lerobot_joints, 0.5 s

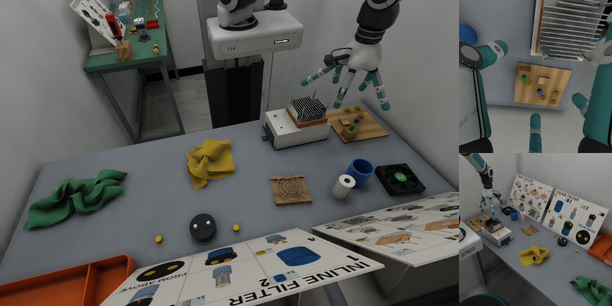R joints -32 18 120 0 44 -103, 436 236 193, -1 -1 -100, -71 71 0, 116, tips 0 -66 147, 113 -36 129, 39 53 147, -39 53 147, -112 -36 130. Torso joints 774. Base. Camera 908 -185 578, -64 8 -76, 20 98 -6
{"j1.pos": -32.0, "j2.pos": 17.5, "j3.pos": 119.8, "j4.pos": 0.0, "j5.pos": 43.5, "j6.pos": -103.1, "grip.pos": 73, "thumb_x.pos": 0.0, "thumb_y.pos": -66.0, "thumb_z.pos": 146.8, "index_x.pos": 112.8, "index_y.pos": -36.5, "index_z.pos": 129.3, "middle_x.pos": 38.6, "middle_y.pos": 53.2, "middle_z.pos": 146.8, "ring_x.pos": -38.8, "ring_y.pos": 53.4, "ring_z.pos": 147.1, "little_x.pos": -111.6, "little_y.pos": -36.3, "little_z.pos": 130.4, "t1.pos": 774.0, "forward.pos": 0.0, "left.pos": 0.0, "turn_left.pos": 0.0}

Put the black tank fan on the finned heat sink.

{"j1.pos": -33.3, "j2.pos": 39.0, "j3.pos": 92.4, "j4.pos": -0.1, "j5.pos": 48.7, "j6.pos": -124.0, "grip.pos": 74, "thumb_x.pos": 0.0, "thumb_y.pos": -66.3, "thumb_z.pos": 146.3, "index_x.pos": 112.4, "index_y.pos": -36.4, "index_z.pos": 129.5, "middle_x.pos": 38.7, "middle_y.pos": 53.5, "middle_z.pos": 146.8, "ring_x.pos": -39.3, "ring_y.pos": 53.3, "ring_z.pos": 147.1, "little_x.pos": -113.5, "little_y.pos": -37.1, "little_z.pos": 128.5, "t1.pos": 774.0, "forward.pos": 0.1, "left.pos": 0.1, "turn_left.pos": 0.0}
